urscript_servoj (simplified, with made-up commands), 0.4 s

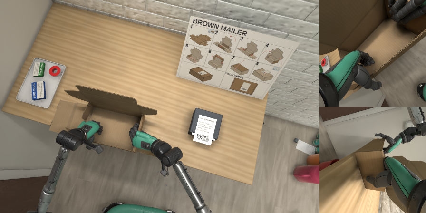R joints 58 18 -54 71 81 -43 -89, 636 44 889, 64 24 -73, -20 97 14, 5, tips 23 38 124, 20 59 124, 4 56 124, -12 57 121, -27 59 109. L joints 48 25 -23 81 35 -93 5, 579 234 879, -30 7 -95, -93 20 31, 63, tips 15 -2 124, 21 -78 125, 4 -82 124, -12 -87 121, -27 -86 110. Torso joints 258. Base. Camera 504 -62 1874, 25 4 -97, 15 -99 0
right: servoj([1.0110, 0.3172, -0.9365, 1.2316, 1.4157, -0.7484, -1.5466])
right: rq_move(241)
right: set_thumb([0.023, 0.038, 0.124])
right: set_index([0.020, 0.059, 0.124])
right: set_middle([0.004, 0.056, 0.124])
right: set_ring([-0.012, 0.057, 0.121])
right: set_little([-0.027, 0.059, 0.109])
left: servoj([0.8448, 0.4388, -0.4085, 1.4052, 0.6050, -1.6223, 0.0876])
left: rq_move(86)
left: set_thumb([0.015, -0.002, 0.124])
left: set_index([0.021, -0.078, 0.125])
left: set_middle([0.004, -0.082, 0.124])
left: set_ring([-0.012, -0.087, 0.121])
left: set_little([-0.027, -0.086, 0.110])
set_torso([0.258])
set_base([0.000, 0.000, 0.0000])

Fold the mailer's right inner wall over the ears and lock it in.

right: servoj([1.0133, 0.3104, -0.9332, 1.2164, 1.4264, -0.7495, -1.5563])
right: rq_move(255)
right: set_thumb([0.018, 0.060, 0.116])
right: set_index([0.021, 0.054, 0.122])
right: set_middle([0.004, 0.055, 0.123])
right: set_ring([-0.012, 0.057, 0.122])
left: servoj([0.8512, 0.4354, -0.4091, 1.3936, 0.6048, -1.6161, 0.0835])
left: rq_move(21)
left: set_thumb([0.015, 0.001, 0.124])
left: set_index([0.021, -0.103, 0.124])
left: set_middle([0.004, -0.100, 0.125])
left: set_ring([-0.012, -0.094, 0.121])
left: set_little([-0.028, -0.094, 0.108])
set_torso([0.257])
set_base([0.000, 0.000, 0.0004])
